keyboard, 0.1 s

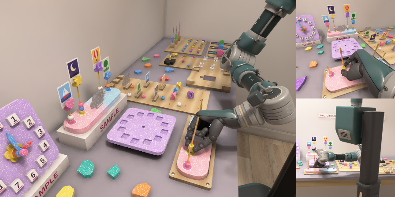R 123 385 396, -54 76 -36, -62 -7 78, 3, tips 15 34 124, 16 59 126, 6 44 67, -10 42 60, -21 41 54. Base. Camera 1255, 0 52 86, 100 -1 0

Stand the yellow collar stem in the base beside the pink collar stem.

> f1 x3
